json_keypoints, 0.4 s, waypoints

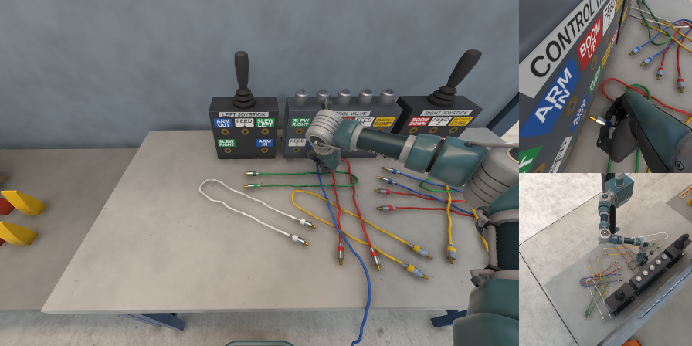R 641 -195 33, 43 34 -84, -1 -93 -37, 3, tips 18 35 106, 18 59 108, 6 46 62, -10 44 55, -23 43 50. Base. Head 0 47. Camera 133 -4 520, 68 0 -73, 0 -100 0
{"arm": {"points": [590.0, -235.2, 133.6, 641.2, -184.4, 37.0, 641.0, -205.4, 28.5], "thumb": [18.0, 34.6, 106.4], "index": [18.2, 58.8, 108.3], "middle": [6.5, 45.8, 61.9], "ring": [-9.9, 43.8, 55.2], "little": [-22.7, 42.6, 50.4]}, "base": [0.0, 0.0, 0.000], "head": [-0.001, 0.821]}

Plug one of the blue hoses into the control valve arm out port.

{"arm": {"points": [603.5, -234.5, 133.0, 654.1, -185.0, 35.6, 653.8, -203.5, 28.1], "thumb": [19.5, 49.0, 98.7], "index": [21.5, 45.0, 99.3], "middle": [6.5, 45.8, 62.0], "ring": [-10.5, 43.8, 55.0], "little": [-22.4, 42.6, 50.6]}, "base": [-0.1, 0.1, 0.000]}
